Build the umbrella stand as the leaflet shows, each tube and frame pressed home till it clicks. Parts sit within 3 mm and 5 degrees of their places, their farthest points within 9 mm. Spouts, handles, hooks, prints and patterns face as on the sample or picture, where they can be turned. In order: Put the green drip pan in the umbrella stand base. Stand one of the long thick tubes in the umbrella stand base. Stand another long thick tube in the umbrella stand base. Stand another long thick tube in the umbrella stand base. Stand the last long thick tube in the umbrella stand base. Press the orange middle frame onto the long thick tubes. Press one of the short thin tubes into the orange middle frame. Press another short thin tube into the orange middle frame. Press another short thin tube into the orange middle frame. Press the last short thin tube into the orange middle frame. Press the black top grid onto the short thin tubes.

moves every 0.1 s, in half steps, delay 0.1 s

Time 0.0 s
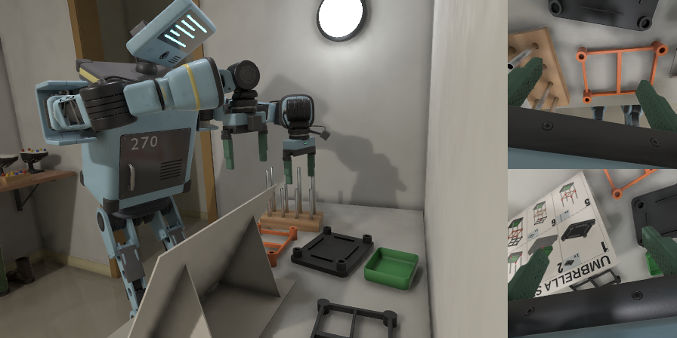C511 R497536444500600500569500573110e426495418 L536559489500600501431501427110e535509567

hold
L494492499
L486478498500500500460
L465472496500500500460
L443474492500500500460
L426478488500500500460
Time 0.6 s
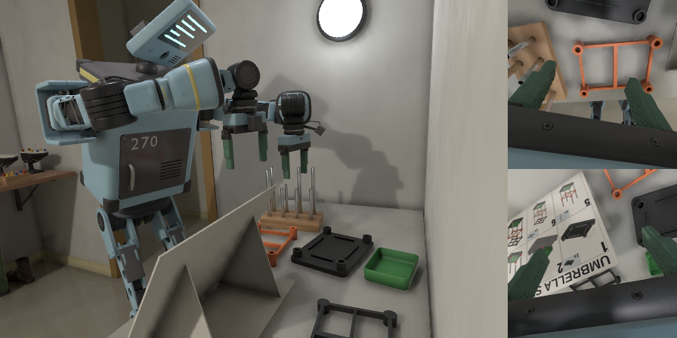C511 R498536444500600500569500573110e426495418 L531555489500600501431501427074e535508566

L416480485500500500469
L416484487
L422486488
L437488491
L453492493
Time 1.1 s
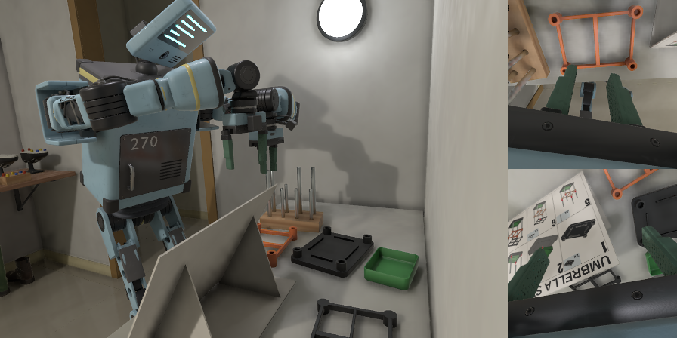C511 R497536444500600500569500573110e426495418 L509550485501600500431501427036e535508559

L474496497
hold
hold
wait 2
B500500501
B501499505
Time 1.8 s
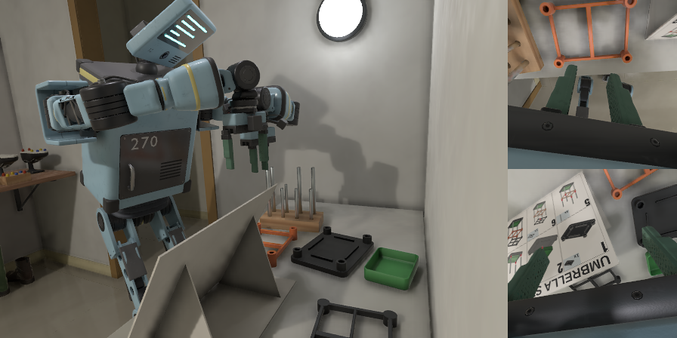C511 R498536444500600500569500573110e426495418 L504549485501600500431501427036e534508555

B503497514
L500500498 B505496524
B508494533
B510493542
B511491550
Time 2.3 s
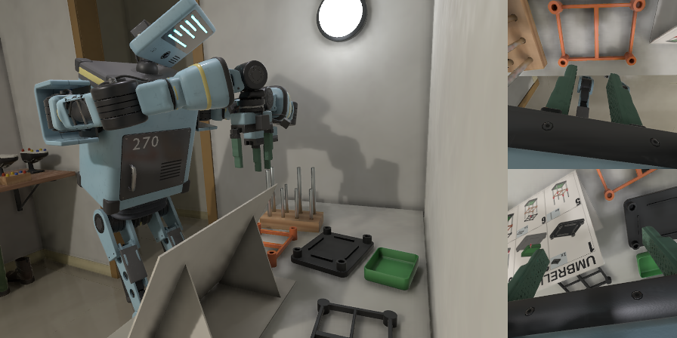C511 R503536448500600500564500577110e434495418 L508549489501600500436501423036e533508561

B512490557
B514489563
B516489568
B517488573
B518487577
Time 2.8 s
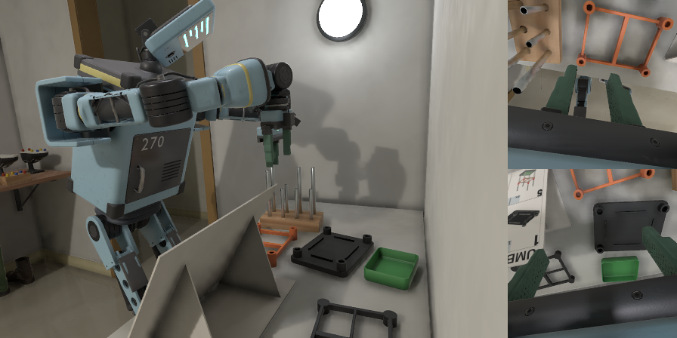C511 R523536467500600500542500591110e467495420 L517549507501600500458501409036e522508586

B518487579
B518487580
B518487580
B518487579
B518487577
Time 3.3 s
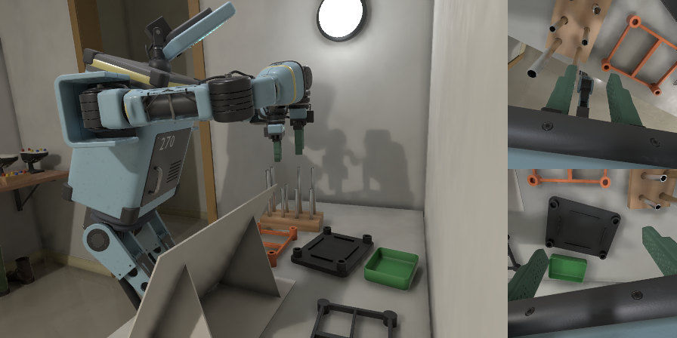C511 R539536492500600500516500599110e495495430 L522549529500600501484501401036e507508604

B517487574
B515488569
B514490563
B513491557
B511491550
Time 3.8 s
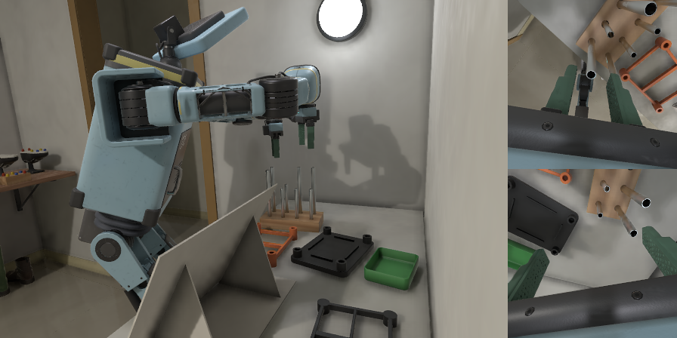C511 R547536520500600500489500599110e521495449 L521549551500600501511501401036e486508620

B509492542
B508494534
B506496525
B503498515
B501499506
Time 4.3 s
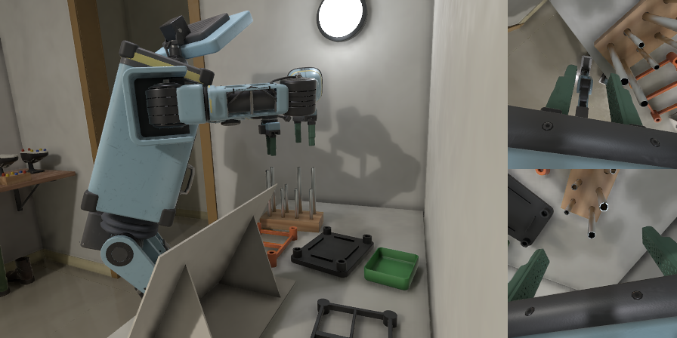C511 R549536537500600500473500596110e534495462 L518549563500600501527501404036e473508626

hold
hold
hold
hold
hold
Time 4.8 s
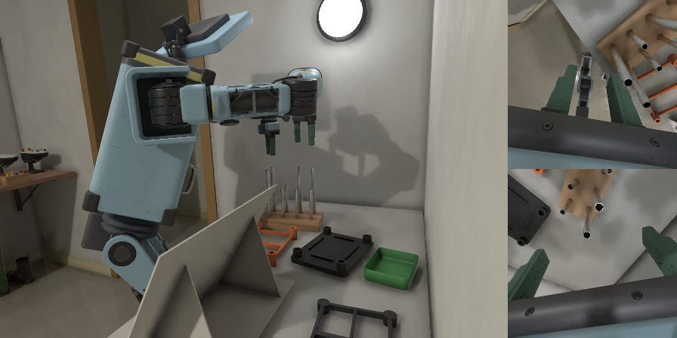C511 R549536537500600500473500596110e534495462 L517549564500600501527501404036e472508626

hold
E498499
E481491
E452477
E419461
E395450
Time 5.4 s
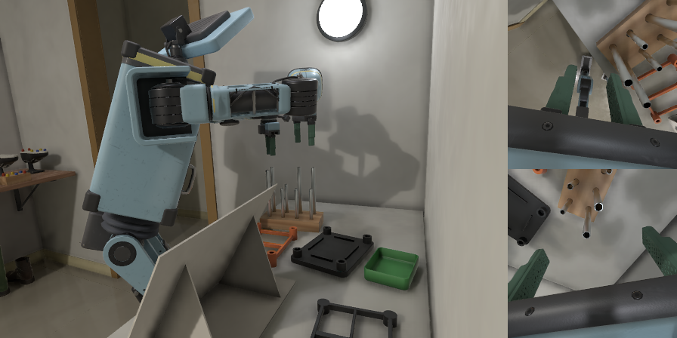C511 R549536537500600500473500596110e534495462 L517549564500600501527501404036e472508626

E388447
E402454
E433468
hold
hold
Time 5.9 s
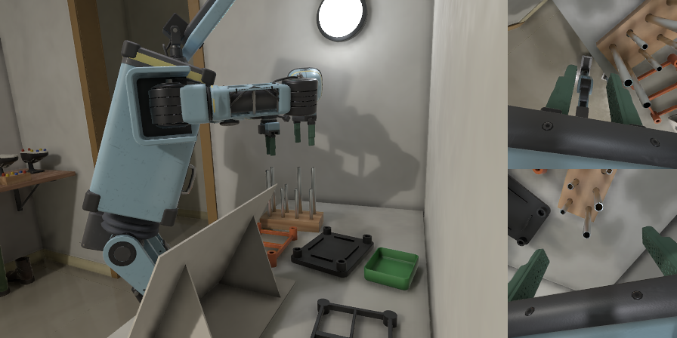C511 R549536537500600500473500596110e534495462 L517549564500600501527501404036e472508626

hold
hold
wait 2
R507510481
R517520463500502500460
R518524459500512500460
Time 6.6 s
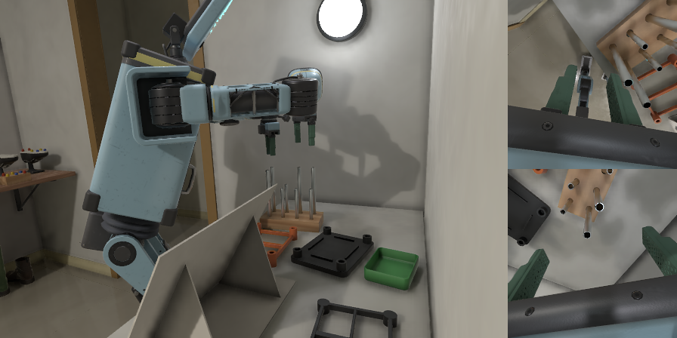C511 R549537536501600500473500596110e535495461 L517549564500600501527501404036e472508626

R514520465500524500460
R514520466500532500460
R516520465500536500460
R517522461500538500461
R517524461500538500500
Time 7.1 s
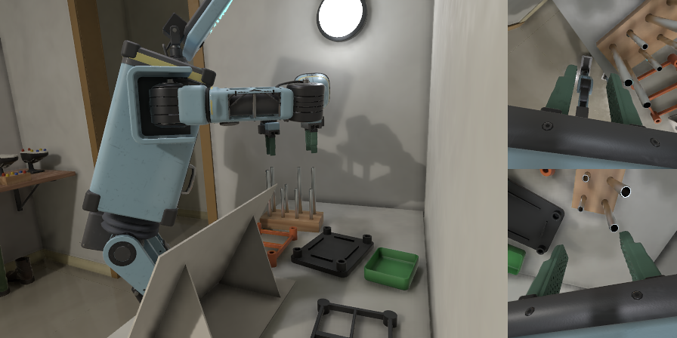C511 R554543525501600500496500600054e536499451 L517549564500600501527501404036e472508626

R517522461500536500500
R517522463500536500500
R515522463500536500500
R515522463500536500500
R517522461500538500500
